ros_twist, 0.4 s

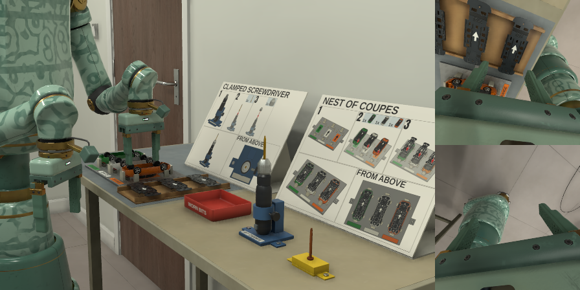R 309 -279 66, -1 0 -100, 0 -100 0, 110. L 313 125 96, 0 1 -100, -62 -79 -1, 68. Base. Camera 875 -1180 406, -26 95 -19, 96 26 0

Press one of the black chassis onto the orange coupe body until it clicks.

right_twist: {linear: {x: 0.000, y: 0.000, z: 0.000}, angular: {x: 0.00, y: 0.00, z: 0.00}}
right_gripper: {position: 0.110}
left_twist: {linear: {x: 0.008, y: -0.025, z: -0.001}, angular: {x: 0.00, y: 0.00, z: -0.18}}
left_gripper: {position: 0.068}
cmd_vel: {linear: {x: 0.000, y: 0.000}, angular: {z: 0.000}}
